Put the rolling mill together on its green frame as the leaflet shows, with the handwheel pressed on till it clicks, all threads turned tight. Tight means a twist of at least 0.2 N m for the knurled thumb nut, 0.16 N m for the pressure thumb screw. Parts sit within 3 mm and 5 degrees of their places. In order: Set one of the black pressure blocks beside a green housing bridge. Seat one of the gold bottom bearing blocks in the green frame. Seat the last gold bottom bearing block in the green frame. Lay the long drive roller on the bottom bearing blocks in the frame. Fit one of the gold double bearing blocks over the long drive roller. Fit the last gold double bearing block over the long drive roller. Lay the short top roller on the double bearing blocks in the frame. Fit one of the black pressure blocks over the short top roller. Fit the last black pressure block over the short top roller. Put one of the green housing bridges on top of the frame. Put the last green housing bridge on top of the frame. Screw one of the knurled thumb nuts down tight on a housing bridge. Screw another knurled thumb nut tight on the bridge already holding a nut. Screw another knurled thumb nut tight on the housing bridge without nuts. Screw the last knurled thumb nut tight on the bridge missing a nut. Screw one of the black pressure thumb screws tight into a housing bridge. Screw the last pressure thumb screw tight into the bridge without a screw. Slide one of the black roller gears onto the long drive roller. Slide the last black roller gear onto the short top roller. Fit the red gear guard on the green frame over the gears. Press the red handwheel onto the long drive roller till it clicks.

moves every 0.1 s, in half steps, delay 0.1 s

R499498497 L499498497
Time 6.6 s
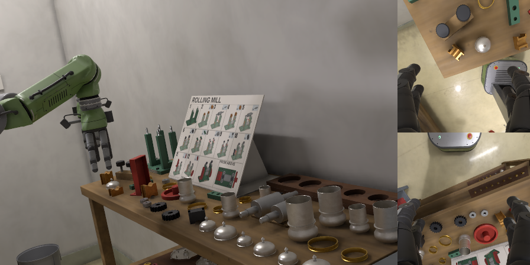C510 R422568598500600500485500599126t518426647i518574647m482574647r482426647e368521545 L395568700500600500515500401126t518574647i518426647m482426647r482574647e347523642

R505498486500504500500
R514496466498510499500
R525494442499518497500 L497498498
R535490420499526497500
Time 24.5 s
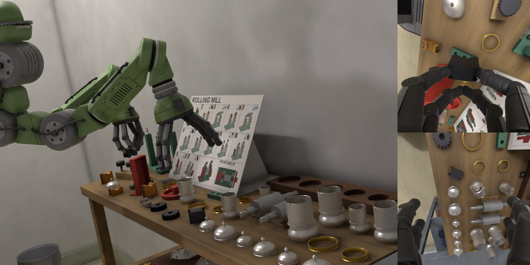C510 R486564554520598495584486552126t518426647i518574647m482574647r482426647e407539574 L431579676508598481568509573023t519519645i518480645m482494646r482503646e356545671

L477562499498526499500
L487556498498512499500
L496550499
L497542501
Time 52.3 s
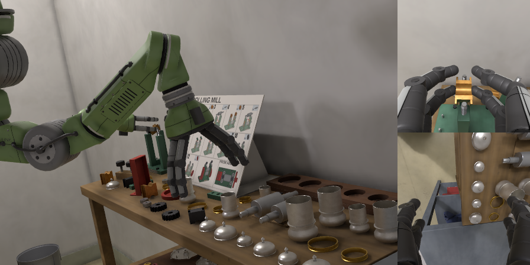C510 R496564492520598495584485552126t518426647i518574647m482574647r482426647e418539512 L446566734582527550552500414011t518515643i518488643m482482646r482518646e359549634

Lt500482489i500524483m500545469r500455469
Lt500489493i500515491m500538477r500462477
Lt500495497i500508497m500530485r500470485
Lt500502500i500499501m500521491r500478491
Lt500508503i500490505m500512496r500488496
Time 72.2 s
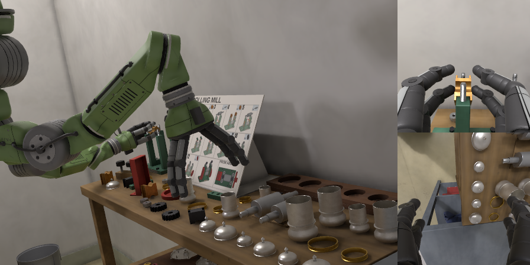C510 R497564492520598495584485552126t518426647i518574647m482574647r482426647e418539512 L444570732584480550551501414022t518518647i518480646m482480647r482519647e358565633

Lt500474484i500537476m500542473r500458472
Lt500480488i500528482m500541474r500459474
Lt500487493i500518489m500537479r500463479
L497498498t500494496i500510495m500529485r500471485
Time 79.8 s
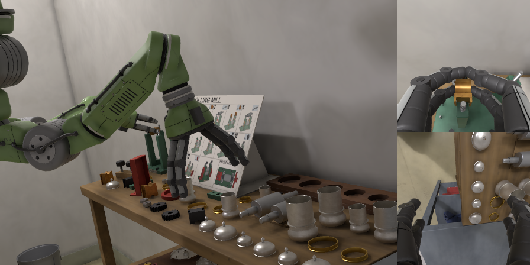C510 R496564492520598495584485552126t518426647i518574647m482574647r482426647e418539512 L447569733577546545551499414000t518508640i518497638m482482646r482517646e361544637

Lt500513505i500482507m500503499r500497499
Lt500503502i500494503m500512496r500488496
Lt500484493i500520490m500531485r500469485
Lt500470483i500539474m500545470r500455470
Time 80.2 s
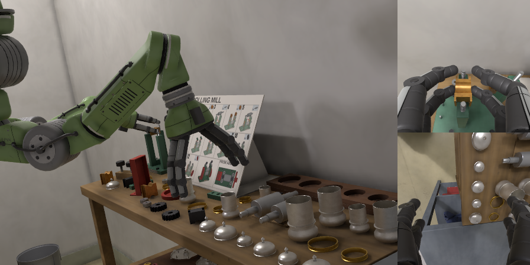C510 R496564492520598495584485552126t518426647i518574647m482574647r482426647e418539512 L447569733577546545551499414020t518519645i518483645m482481646r482518646e362544637

Lt500475485i500534476m500546468r500454468
Lt500485491i500522486m500543472r500457472
Lt500491495i500513492m500536480r500464479
Lt500497498i500505498m500528487r500472486
L498506496505500493500t500504501i500496502m500519493r500481492
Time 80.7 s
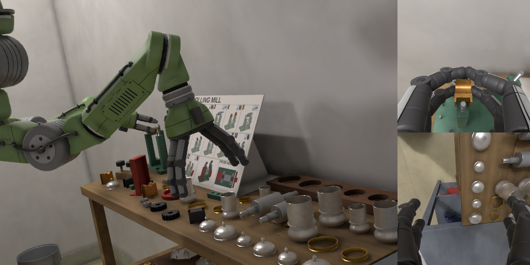C510 R496564492520598495584485552126t518426647i518574647m482574647r482426647e418539512 L447569733577546545551499414000t518507640i518497638m482482645r482517646e362544637

L495518494511500483500t500510504i500488506m500509498r500491497
L492528494516500477500t500513505i500483507m500503499r500497499
L493528495517500475500t500502501i500496502m500514495r500487495
L495534497512500479500t500483492i500522488m500533483r500468483
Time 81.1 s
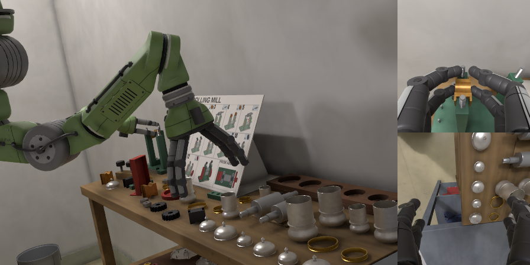C510 R496564492520598495584485552126t518426647i518574647m482574647r482426647e418539512 L446572733581534547550500414014t518517644i518487644m482481646r482518646e359549635

L495540497t500470482i500540472m500547468r500454468
L497546498502498497500t500476486i500532477
L497546498t500485492i500521487m500543473r500458473
L497546498t500491495i500512493m500535480r500465480
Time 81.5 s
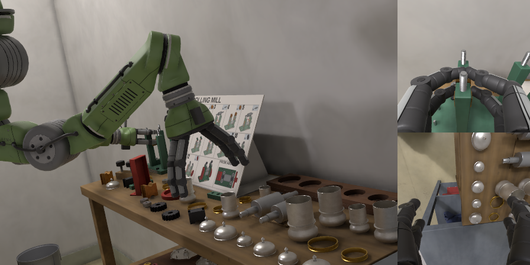C510 R497564492520598495584486552126t518426647i518574647m482574647r482426647e418539512 L446580733583524550551500414000t518507639i518497638m482482646r482517646e358556633

L497540498499500502500t500498499i500504498m500527487r500473487
L498534499497500505500t500505502i500496502m500518493r500482493
L500524500494500508500t500511504i500487505m500508497r500492497
L498518499493500510500t500513505i500483507m500503499r500497499
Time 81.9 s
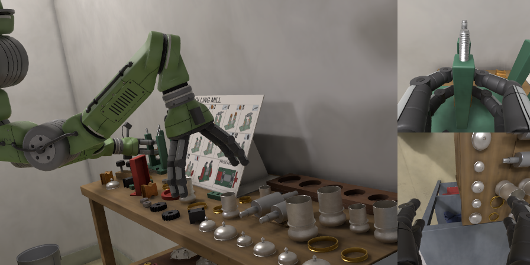C510 R496564492520598495584485552126t518426647i518574647m482574647r482426647e418539512 L446589733583526550551500414000t518509641i518496639m482482646r482517646e359558634

L500512500497500508500t500502501i500497502m500514495r500487495
L500510500498500506500t500482492i500518491m500533483r500468483
Lt500469482i500534477m500547468r500454468
Lt500476485
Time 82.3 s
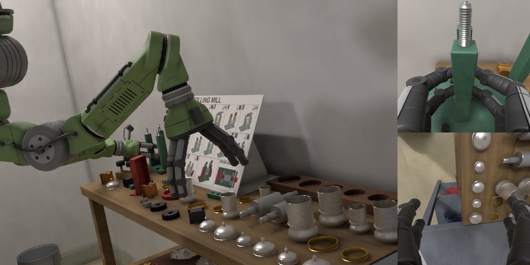C510 R496564491520598495584485552126t518426647i518574647m482574647r482426647e418539512 L446593733581531549551500414004t518512642i518493641m482482646r482517646e360557635

Lt500484491i500520487m500542473r500458473
L497500501t500490495i500512494m500535481r500466481
Lt500497499i500503499m500527488r500474488
Lt500503501i500495502m500518493r500483493
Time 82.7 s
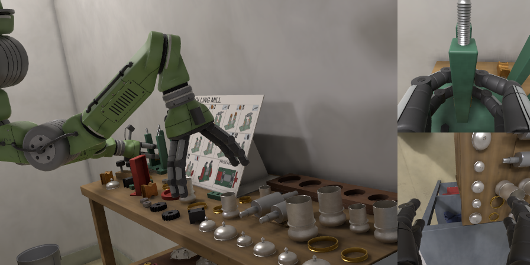C510 R496564492520598495584485552126t518426647i518574647m482574647r482426647e418539512 L446593733581532549551501414000t518508640i518498638m482482646r482517645e360556636

Lt500510504i500486506m500508498r500492498
Lt500512504i500483506m500503499r500497499
Lt500497498i500503499m500521491r500479491
Lt500478489i500523487m500539478r500462478
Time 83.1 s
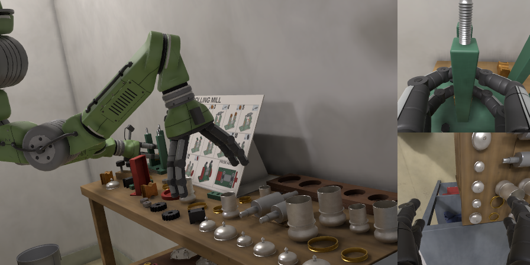C510 R496564491520598495584485552126t518426647i518574647m482574647r482426647e418539512 L446593733581532549551501414010t518517644i518491641m482481646r482518646e360556636

Lt500471483i500533477m500547468r500454468
Lt500480488i500526481m500545469
Lt500486492i500517488m500540476r500461476
Lt500502500i500498501m500520491r500480491
Lt500517505i500478508m500499500r500503500
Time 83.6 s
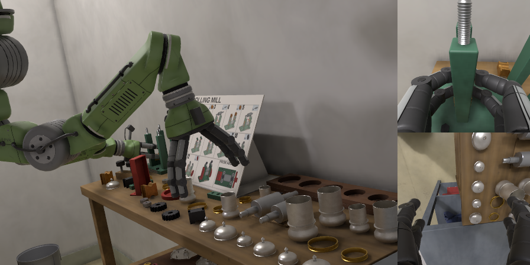C510 R497564491520598495584485552126t518426647i518574647m482574647r482426647e418539512 L446593733581532549551501414000t518508640i518498638m482482645r482517645e360556636

Lt500521506i500473509m500493501r500508501
Lt500516505i500478507m500492501r500509501
Lt500506502i500481506m500493501
Li500495501m500497500r500503500
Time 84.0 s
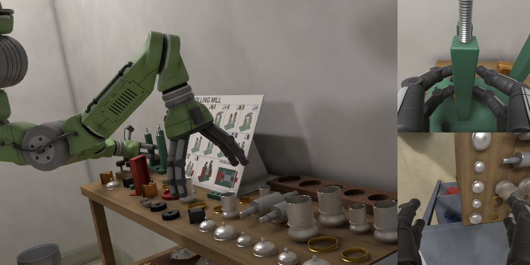C510 R496564492520598495584485552126t518426647i518574647m482574647r482426647e418539512 L446593733581532549551501414035t518527646i518476646m482477646r482523646e360557636

Lt500499500i500501500m500501500r500500501
Lm500501500r500499500
Lt500498500
hold
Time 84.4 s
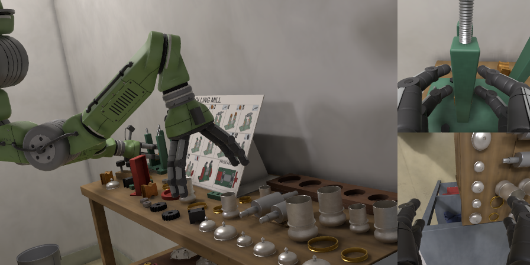C510 R497564492520598495584485552126t518426647i518574647m482574647r482426647e418539512 L446594733581532549551500414039t518528646i518472647m482475647r482526647e360556636

Li500501500
hold
L498484499t500499500i500502500
L498464499
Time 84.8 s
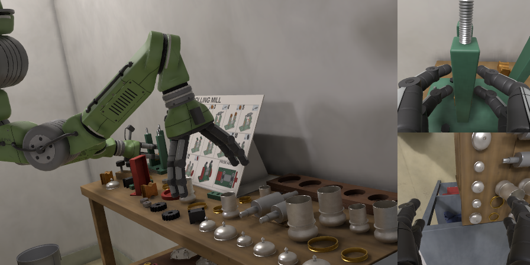C510 R497564492520598495584485552126t518426647i518574647m482574647r482426647e418539512 L446593733581532549551500414036t518526647i518474647m482475647r482525646e360556636

L498444499
L498432499
L498422499
L498420499
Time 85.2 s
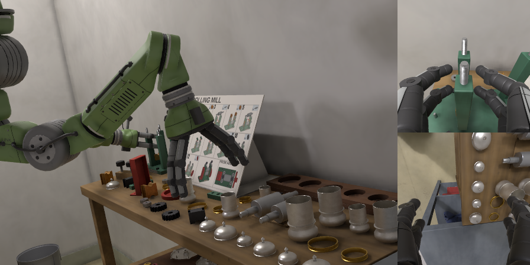C510 R496564492520598495584485552126t518426647i518574647m482574647r482426647e418539512 L446581733581532549551501414034t518525646i518475647m482475647r482525646e359553635

L498420499
L500422500
L500430500
L498444499
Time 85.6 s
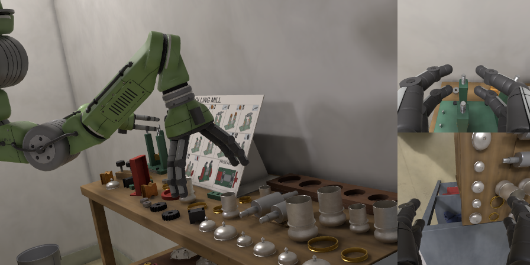C510 R496564492520598495584485552126t518426647i518574647m482574647r482426647e418539512 L446564733581532549551501414034t518525646i518475647m482475647r482525646e359548634

L498466499
L498486499
L498496499
hold
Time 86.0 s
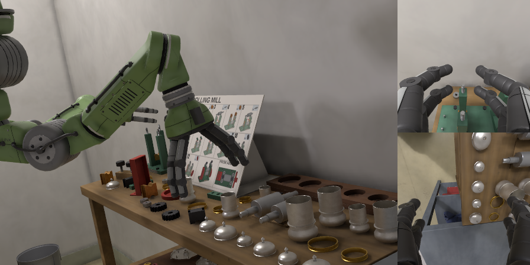C510 R496564492520598495584485552126t518426647i518574647m482574647r482426647e418539512 L446558733581532549551500414034t518525646i518475647m482475647r482525646e359546634

hold
B505502500
B516507500
B529513500
B538517500
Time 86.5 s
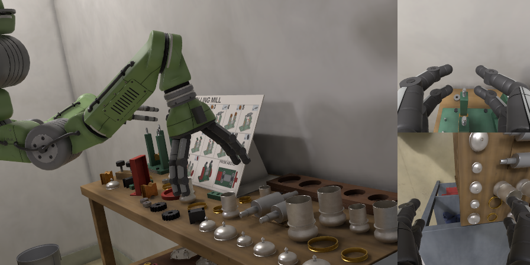C510 R498564494521598495584485552126t518426647i518574647m482574647r482426647e420539514 L448557735581532549551501414034t518525646i518475647m482475647r482525646e361546637

B542518500
B539516500
B529512500
B514506500
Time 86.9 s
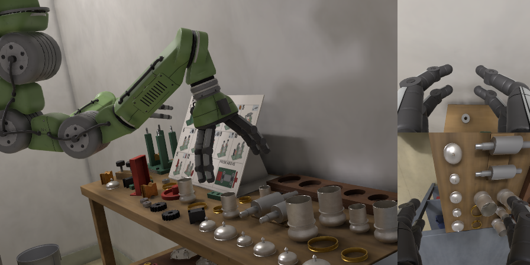C510 R511564512520598494584486552126t518426647i518574647m482574647r482426647e430539529 L461560753581533548551500414034t518525646i518475647m482475647r482525646e372546652

hold
hold
hold
hold
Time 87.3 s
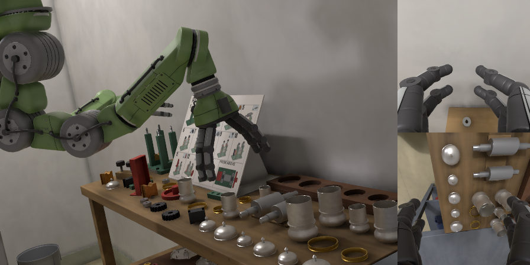C510 R510563511521598495584485552126t518426647i518574647m482574647r482426647e432539532 L459557752581532549551501414034t518525646i518475647m482475647r482525646e373546654

hold
hold
hold
hold
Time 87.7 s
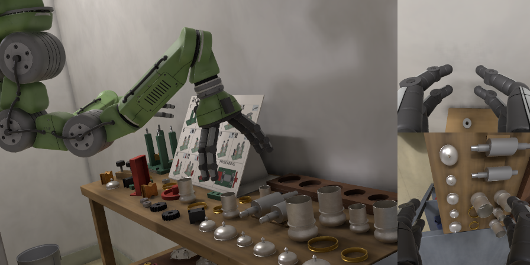C510 R512564512520598494584486552126t518426647i518574647m482574647r482426647e433539532 L461559754581533548551500414034t518525646i518475647m482475647r482525646e374546655

hold
L502492497488496485500t500501500i500499500m500499500r500501500
L510492500478492473500t500503500i500497500m500497500r500503500
L509494494475494473500
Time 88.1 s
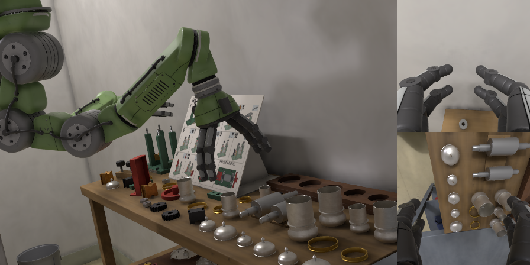C510 R511564512520598495584485552126t518426647i518574647m482574647r482426647e432539532 L461557753582529548553492415035t518526646i518475647m482474647r482526647e374546655

L501496481480500479500
L488498460495510497500
L481502443512520515500
L483502435530530535500
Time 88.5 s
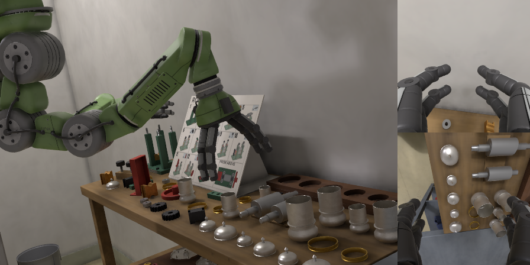C510 R511564512520598495584486552126t518426647i518574647m482574647r482426647e432539532 L461557747586527543549480415040t518528646i518472647m482472647r482528647e372547652

L490504437546538550500
L496502449555542557500
L502498465557542558500
L507494476557542558500
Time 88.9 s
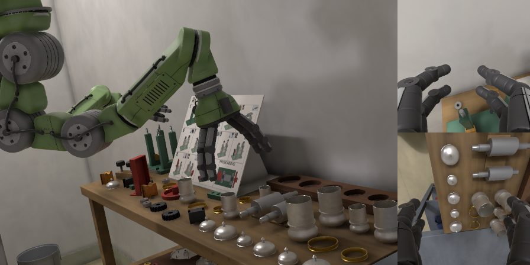C510 R511564512520598495584485552126t518426647i518574647m482574647r482426647e432539532 L459559735583545533524525406040t518528646i518472647m482472647r482528647e371546648

L508492481555544557500
L510492485553546558500
L511492491551548557500
L514490493548552554500
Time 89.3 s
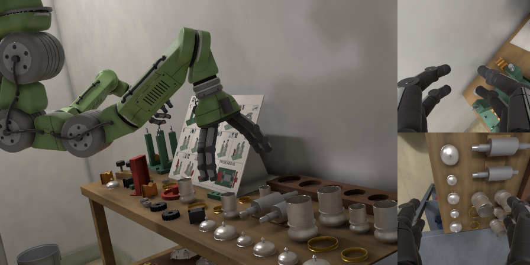C510 R511564512520598495584485552126t518426647i518574647m482574647r482426647e432539532 L461558731570565530475562425040t518528646i518472647m482472647r482528647e376543651

L515492496545554555500
L516490498543556554500
L517492500540558551500
L521504497536560551500
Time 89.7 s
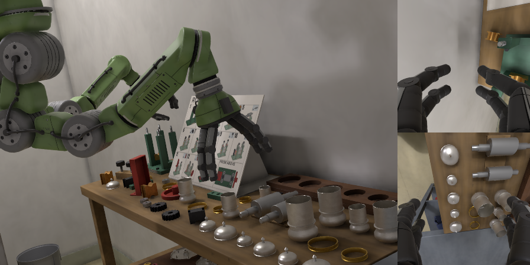C510 R511564512520598495584485552126t518426647i518574647m482574647r482426647e432539532 L464557731553579530427561468040t518528646i518472647m482472647r482528647e384537656

L526520494531562550500
L532546488525564549500
L538568483520562545500
L541584479515560539500
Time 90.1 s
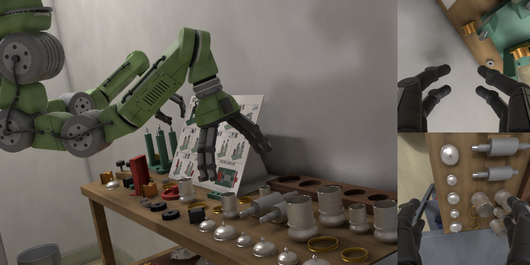C510 R511564512520598495584485552126t518426647i518574647m482574647r482426647e432539532 L470564729535590527407531519040t518528646i518472647m482472647r482528647e394532660

L541588479508556534500
L538588480506554531500
L535584480505552528500
L528570483504544522500
